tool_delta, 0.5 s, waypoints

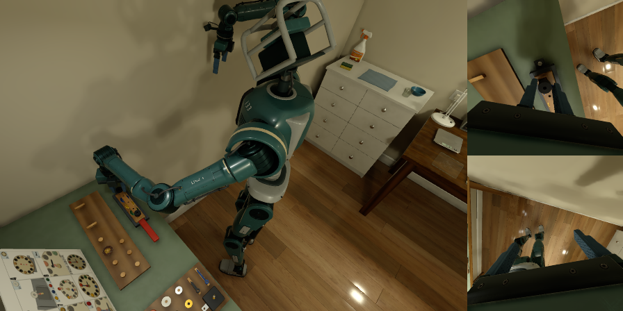R -1 536 1051, -7 100 5, 29 -2 96, 110. L -382 898 591, 0 100 1, 98 -1 20, 31. Base. Camera 1810, 8 73 68, 99 -11 0

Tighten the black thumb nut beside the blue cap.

R500500500 L501499500500501372500 B500500500
